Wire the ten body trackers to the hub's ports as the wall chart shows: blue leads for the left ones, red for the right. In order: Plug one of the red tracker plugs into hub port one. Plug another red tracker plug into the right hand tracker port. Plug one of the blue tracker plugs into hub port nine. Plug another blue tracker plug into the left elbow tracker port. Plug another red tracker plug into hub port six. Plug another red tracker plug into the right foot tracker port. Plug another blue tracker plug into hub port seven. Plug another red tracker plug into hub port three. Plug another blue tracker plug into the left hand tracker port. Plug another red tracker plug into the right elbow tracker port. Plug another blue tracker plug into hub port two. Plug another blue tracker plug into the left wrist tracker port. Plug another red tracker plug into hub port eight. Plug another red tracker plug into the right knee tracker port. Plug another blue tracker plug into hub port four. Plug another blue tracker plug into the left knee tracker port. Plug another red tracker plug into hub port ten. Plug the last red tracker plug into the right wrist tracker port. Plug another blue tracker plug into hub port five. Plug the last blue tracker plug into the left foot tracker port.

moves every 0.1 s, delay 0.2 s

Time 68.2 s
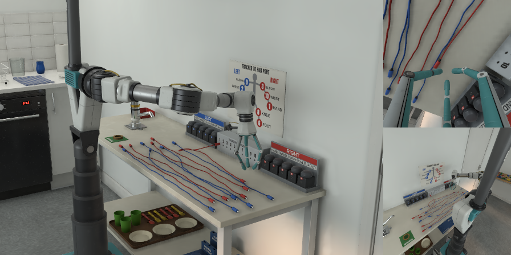C517 R564694751508600495585496552029t500479700i518510700m482511699e496604687

hold
hold
hold
R494501499500502500500
R488504497500503500500
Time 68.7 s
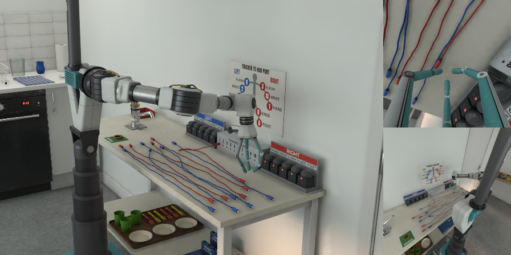C517 R564695750508600495585495552029t500479700i518510700m482511699e496604687

R482509494500505500500
R478513493500506500500
R481517494500505500500
R486519496
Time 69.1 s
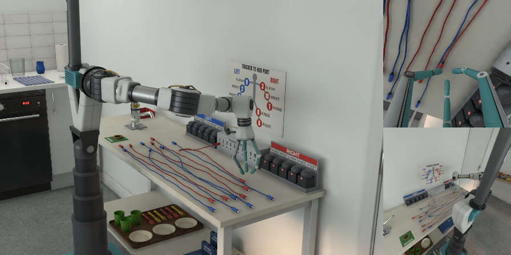C517 R560698748508600495588495548029t500479700i518510700m482511699e494605685

R493516498500502500500
R496511500t500503500i497498500m502499500
R498507500t500505500i495497500m504498500
R498505500t500505500i495497500
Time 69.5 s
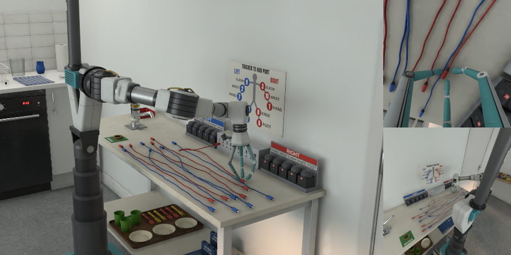C517 R557704747508600494589496545028t500480700i518510700m482510699e493607683

R499503500t500505500i495497500m504498500
R499502501t500505500i495497500m504498500
Rt500505500i495497500m504497500
Rt500503499i496498499m502498499
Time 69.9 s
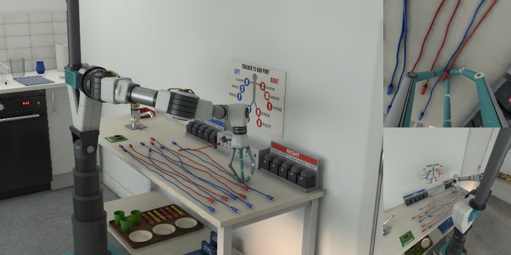C517 R557705747508600494589496545016t500486700i512506700m487508700e493607684

Rt500509497i489494496m509494497
Rt500514495i483490493m516490494
Rt500516495i481488492m517489493
hold
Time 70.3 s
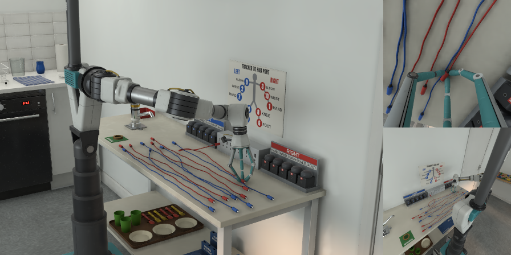C517 R557706747508600494589496545010t500487699i508507700m492507699e493607684

R498498500
R498496500
R499493500
R499489500500499499500t500511496i490491495m506493497
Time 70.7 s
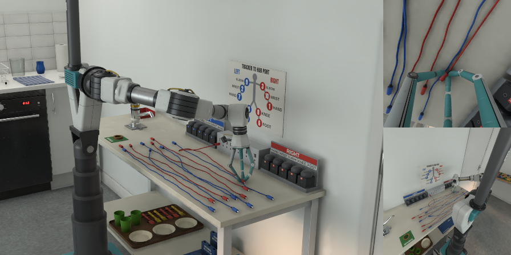C517 R557705747508600494589496545007t500487699i506506699m495506698e493607684

R499485501500496499500i490491495
R500483501500491500500e499493498
R501482502500483500500
R502482503499475500500
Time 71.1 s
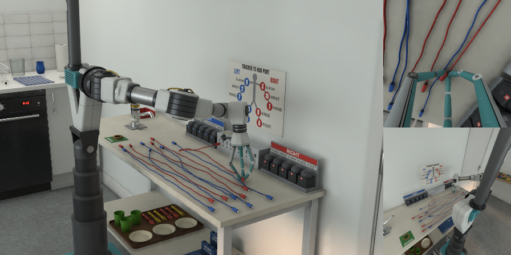C517 R557702747509599495587495549007t500487699i506507699m495506698e493606683

R503481504499468500500
R504481504499465499500
R504481504499463499500
R504481504499463499500
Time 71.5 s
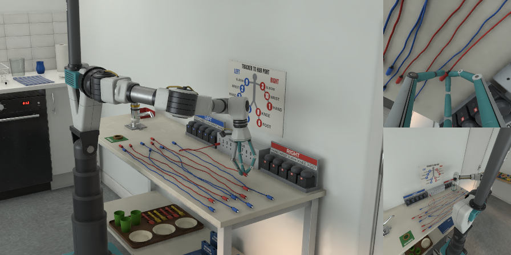C517 R558696748510599497568495573007t500487699i506507699m495506698e492604682

R504481505499463499500
R505483506499463500500e499494499
R505487508500464500500e502496503
R506492510500464499500e504497505
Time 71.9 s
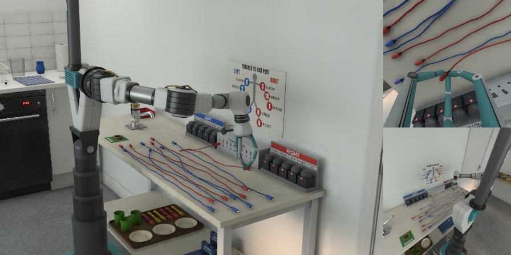C517 R560691750511599501533496594007t500487699i506507699m495506698e492603681

R507497512500465499500e506499508
R507501513500466499500e506500508
R507502515500466499500e507500510
R508503515500466499500
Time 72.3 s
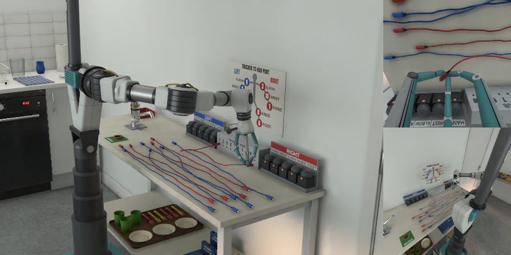C517 R563690754511599505494496600007t500487699i506507699m495506698e493602683

R508503516500466499500
R508504515500466499500
R509505516500468499500
R510506516500471499500
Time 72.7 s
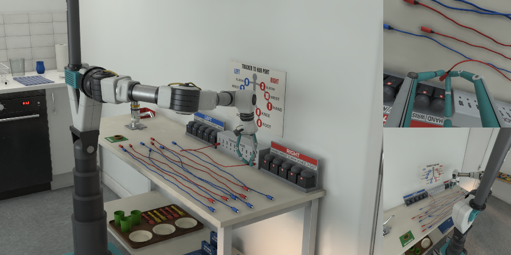C517 R566691759509599509457496590007t500487699i506507699m495506698e496603687

R513509516500477499500
R515512515501484499500
R514512513501491499500
R511510509
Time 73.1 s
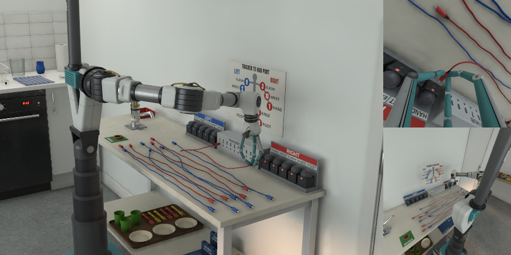C517 R570694764507599511434496575007t500487699i506507699m495506698e499604693

R507505506
hold
hold
hold
